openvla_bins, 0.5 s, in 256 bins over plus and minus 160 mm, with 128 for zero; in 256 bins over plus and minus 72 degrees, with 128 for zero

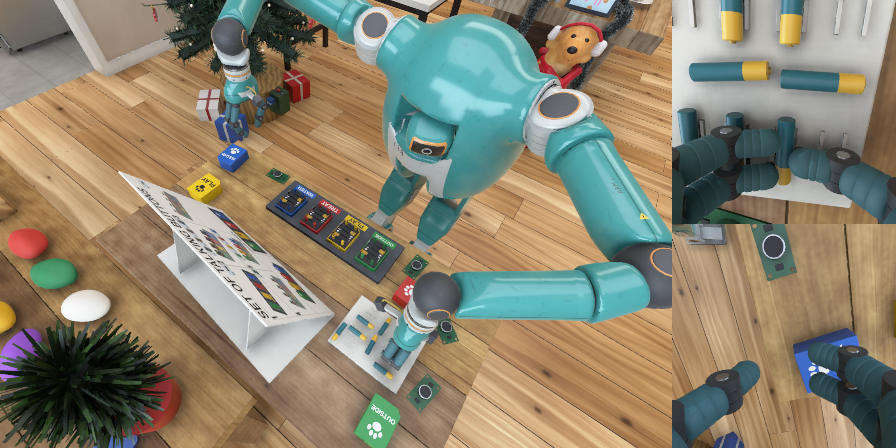R -238 -270 889, -3 58 81, -71 56 -43, 32, tips 0 -25 145, 12 24 147, -12 25 147. L 133 260 680, -10 64 76, 59 -58 56, 5, tips 0 12 129, 12 -10 131, -12 -10 131. Base. Camera 711, 4 -58 -82

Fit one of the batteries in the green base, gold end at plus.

128 128 128 128 128 128 65 128 128 128 128 128 128 128 128 128 127 120 122 128 128 128 0 128 128 128 128 128 128 128 128 128 128 128 128
